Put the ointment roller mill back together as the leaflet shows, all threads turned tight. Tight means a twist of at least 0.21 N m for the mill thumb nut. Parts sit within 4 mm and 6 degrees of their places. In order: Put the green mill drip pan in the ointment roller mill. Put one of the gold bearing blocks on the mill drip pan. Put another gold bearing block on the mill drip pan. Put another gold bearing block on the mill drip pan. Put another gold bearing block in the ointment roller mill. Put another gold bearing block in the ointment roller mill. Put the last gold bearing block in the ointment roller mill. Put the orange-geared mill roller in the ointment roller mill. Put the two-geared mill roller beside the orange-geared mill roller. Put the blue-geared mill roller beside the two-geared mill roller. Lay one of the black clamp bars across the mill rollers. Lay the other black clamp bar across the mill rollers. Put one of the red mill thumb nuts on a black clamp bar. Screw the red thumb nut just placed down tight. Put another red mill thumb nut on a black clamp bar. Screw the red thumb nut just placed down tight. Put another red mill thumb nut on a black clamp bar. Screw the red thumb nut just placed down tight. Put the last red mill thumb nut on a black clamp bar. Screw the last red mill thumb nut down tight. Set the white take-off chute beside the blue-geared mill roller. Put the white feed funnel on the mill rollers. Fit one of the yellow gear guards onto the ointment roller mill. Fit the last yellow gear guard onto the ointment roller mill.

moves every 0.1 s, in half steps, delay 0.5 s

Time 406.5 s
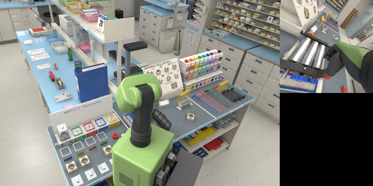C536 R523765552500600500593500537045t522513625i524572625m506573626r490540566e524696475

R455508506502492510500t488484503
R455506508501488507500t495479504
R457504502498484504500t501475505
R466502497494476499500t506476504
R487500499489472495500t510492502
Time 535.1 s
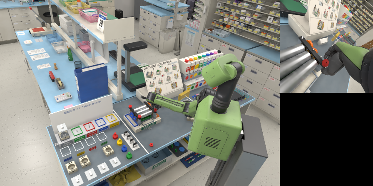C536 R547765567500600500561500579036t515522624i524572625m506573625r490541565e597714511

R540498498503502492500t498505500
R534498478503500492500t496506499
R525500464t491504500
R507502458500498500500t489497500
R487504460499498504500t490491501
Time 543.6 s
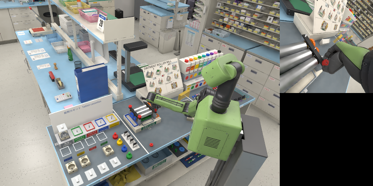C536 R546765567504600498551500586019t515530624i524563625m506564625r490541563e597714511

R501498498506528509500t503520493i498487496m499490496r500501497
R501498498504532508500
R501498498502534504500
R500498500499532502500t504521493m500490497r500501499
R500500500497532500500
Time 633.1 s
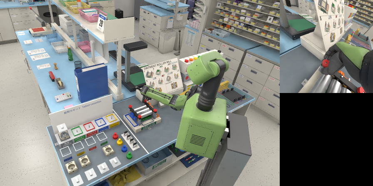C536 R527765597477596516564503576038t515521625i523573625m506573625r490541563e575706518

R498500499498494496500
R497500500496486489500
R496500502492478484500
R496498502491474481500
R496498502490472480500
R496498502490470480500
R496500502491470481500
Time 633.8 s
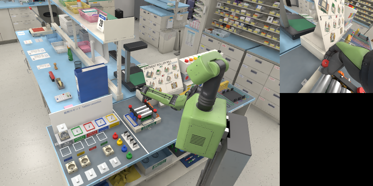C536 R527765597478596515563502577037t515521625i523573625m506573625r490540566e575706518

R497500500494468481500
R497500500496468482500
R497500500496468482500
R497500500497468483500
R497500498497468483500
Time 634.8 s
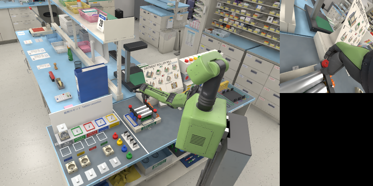C536 R527765597511599499512499599037t515521625i523573625m506573625r490540566e570704520

R497500498503468485500
R498500496503468485500
R498500496505472486500
R498500499503482492500
R500500500
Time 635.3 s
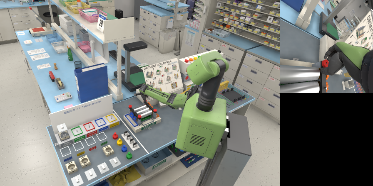C536 R526765597524597504485500599037t515521625i523573625m506573625r490540566e571705519

hold
Rt500505500i500496500m500496500
Rt500512500i500488500m500488500
Rt500512500m500488500
Rt500505500i500494500m500495500
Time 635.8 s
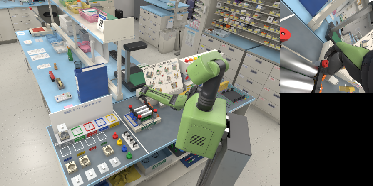C536 R526765597533593515460500592037t515521625i523573625m506573625r490540566e575706518

Rt500508497i500499499m500499498r500500499
Rt502520492i499494497m500493495r500500497
Rt503530487i498488495m499488493
Rr500500497
Rt503529488i498487495m499486494r500500497
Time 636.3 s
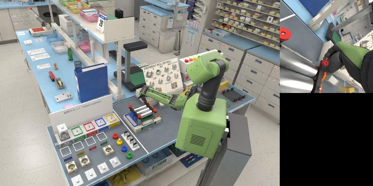C536 R526765597533593515460499592021t515528625i524564626m506564626r490540566e575706518

Rt502528489r500500497
Rr500500497
R499498502499506504500i498487496r500500497
R500498503498514506500
R500496503497524510500r500501497
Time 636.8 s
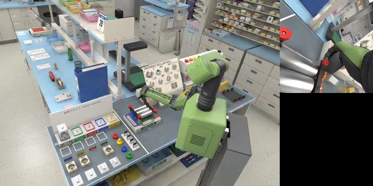C536 R526765596533593515460500592018t516531624i523564625m505565624r490540563e575706518

R502498504495530514500
R502498504497530515500
R502498504498530516500r500501499
R502498504498532516500
R503498502499532514500
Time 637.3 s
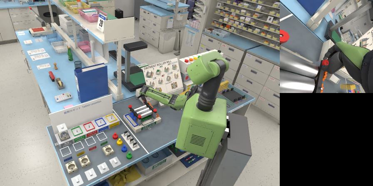C536 R526765596530595510469500595018t515531624i523563625m505564624r490540558e573706519

R503498502499530514500r499502499
R503498502501530516500
R504498501501532516500
R504498501503532517500
R503500500503530517500
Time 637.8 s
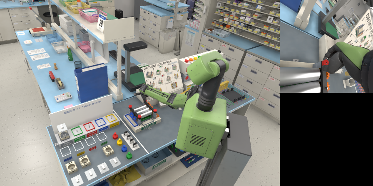C536 R526765597518598501497500600018t515530624i523563625m505564624r490542556e570704520

R503500500505528516500
R503500500505530516500
R504500498505530516500
R504500498507528518500
R504500498509528519500t502529488m500488496
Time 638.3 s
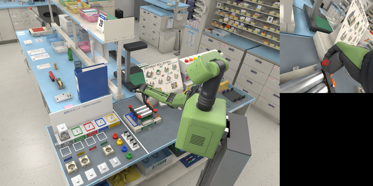C536 R527765597504600499525500597018t515530624i523562625m505564624r489544555e570704520

R502500497510526520500
R502500497510526520500
R502500497507522518500
R502500497505518514500
R501500498502510507500
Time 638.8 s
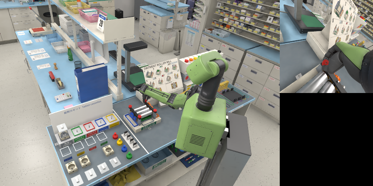C536 R527765597488599506550500587018t516530624i523562625m505564623r489544555e572705519

R501500498500504503500
hold
hold
Rt500515495i499494498m500494498
Rt500501500i500501500m500499500
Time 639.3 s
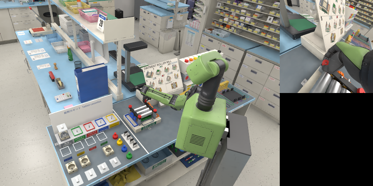C536 R527765597478596516564503577018t516530624i523562625m505564624r489544555e575706518

Rt500499500i500502500m500501500
Rt500498500i500503500m500503500
Rt500497499i500503500m500504500
Rt499493499i500507500m500508500r500499503
Rt499493500m500506501r501497506
Rt499496500m501503501r501497507
Rr501498507
hold
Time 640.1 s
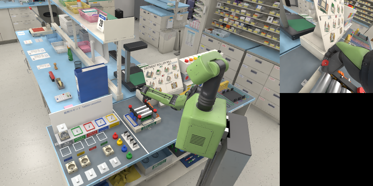C536 R527765597477596516565503576024t516527624i523565625m505566624r489544555e575706518

Rr500500503
hold
Rr500500501
Rm500501500
hold
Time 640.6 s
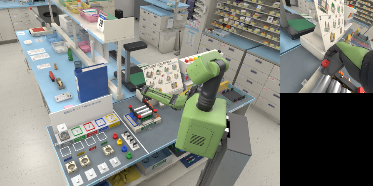C536 R527765597477596516565503576036t515521624i523572625m506572625r490540562e575706518

R498500499500496497500
R498500499498490493500
R497500500496484489500
R498498503492480484500
R498498503491476481500
R496498502491474481500
R496500502493474482500
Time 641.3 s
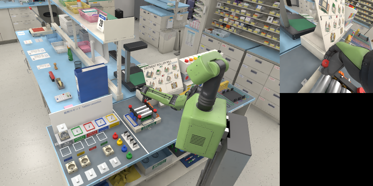C536 R527765597478597515563502578036t515521624i523572625m506573625r490540566e575706518

R497500500493474482500
R493500512494478488500
R487502538496484499500
R489502549498490506500
R501500543
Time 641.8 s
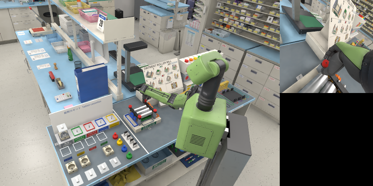C536 R527765597491599505546500589036t515521624i523572625m506573625r490540566e572705519

R519498531t500505500
R534500518502504497500
R540498500502506491500t498504500
R539500481501508488500t495503500
R525502466500506490500t492498500
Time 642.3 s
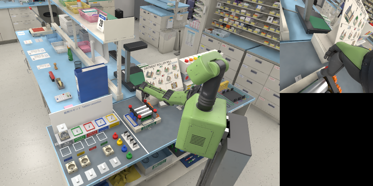C536 R525766605495600499531502595039t516519624i523572625m506573625r490540566e562697523

R507504458t492494501
R485504464t494490501
R466504475499496504500t498488502
R458502494500494507500t501488502
R457502511498494509500t506487502
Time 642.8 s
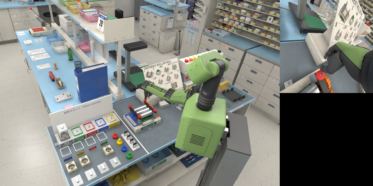C536 R533765605501600500536499593027t517530623i523572625m506573625r490540566e568699523

R463500523500494510500t512487503
R477500528501496508500t520489504
R492500524t527494504
R508500516503504500500t533501504
R518500503504508495500t536507503
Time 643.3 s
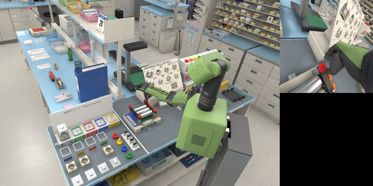C536 R529766602498600499533501594033t497525622i523572625m506573625r490540566e566700522

R522500487503512492500t535514502
R512500474503510492500t534518500
R497500468t528519499
R480502470502504501500t524517498
R463502480501502506500t521512498
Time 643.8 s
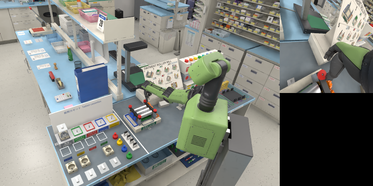C536 R531765606498600499531501595051t500506623i523572625m506573625r490540566e563696524

R455502484500496507500
R455500480500490503500t522502499
R461498479501484496500t525497499
R465498484499476492500t526491500
R467496488498470489500t526489500
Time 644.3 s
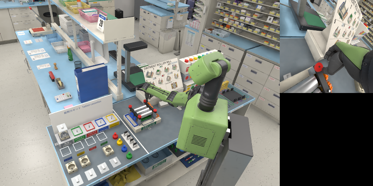C536 R533765600502600499535500594029t514528623i523572625m506573625r490540566e569701522

R472494494498468486500t525493499
R498500499499470482500t496496501
R509500502499470484500t482498502
R512500501502470484500t481499502
R504500498502468484500t487500500
